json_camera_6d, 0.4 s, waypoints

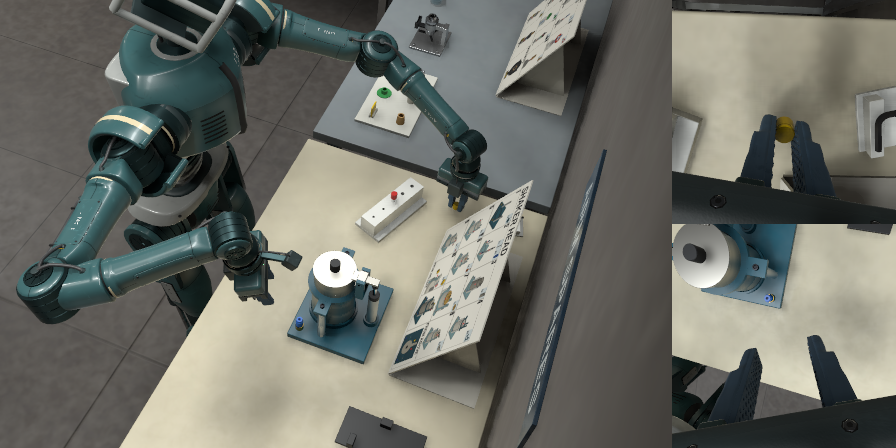R -126 116 1338, 20 47 86, 4 87 -48, 40. L 299 -49 1816, -1 60 80, 83 45 -33, 15. Base. Camera 2294, 3 -61 -79
{"right": {"position": [-0.126, 0.116, 1.338], "rotation": [0.979, -0.134, -0.152, 0.045, 0.875, -0.483], "gripper": 0.040}, "left": {"position": [0.299, -0.049, 1.816], "rotation": [0.553, -0.662, 0.506, 0.833, 0.446, -0.328], "gripper": 0.015}, "base": [0.000, 0.000, 0.000]}

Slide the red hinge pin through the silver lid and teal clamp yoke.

{"right": {"position": [-0.058, 0.063, 1.432], "rotation": [0.947, -0.302, -0.109, 0.221, 0.859, -0.461], "gripper": 0.040}, "left": {"position": [0.278, -0.132, 1.755], "rotation": [0.464, -0.687, 0.559, 0.886, 0.365, -0.286], "gripper": 0.000}, "base": [0.000, 0.000, 0.000]}
